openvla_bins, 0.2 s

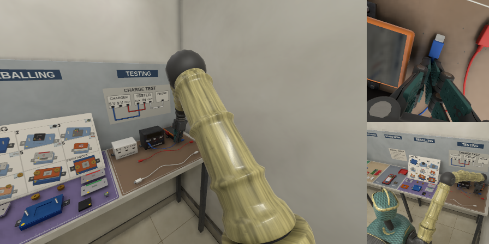R -42 126 941, -14 93 34, 58 35 -73, 4. Base. Camera 475, 0 -93 -36

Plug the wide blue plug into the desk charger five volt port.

130 128 125 128 132 131 0 128 128 128
